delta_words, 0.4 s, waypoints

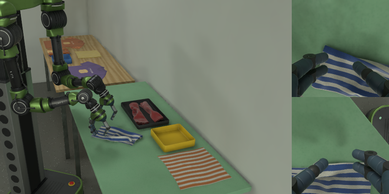R -230 940 1501, 4 100 3, -95 3 30, 38, tips 0 -28 146, 12 27 147, -12 27 147. L -210 940 1684, 1 100 -4, 99 -2 -16, 39, tips 0 29 146, 12 -28 146, -12 -27 147. Base. Camera 1014, 1 43 90, 100 -3 0

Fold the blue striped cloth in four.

R right 51 down 11 away 36 tipaway 4 cw 4 tipleft 1 open 4t500498500i500501500m500502500 L right 58 down 11 near 37 tipnear 3 cw 10 tipleft 2 open 2t500502500i500499500m500498500 B500500500
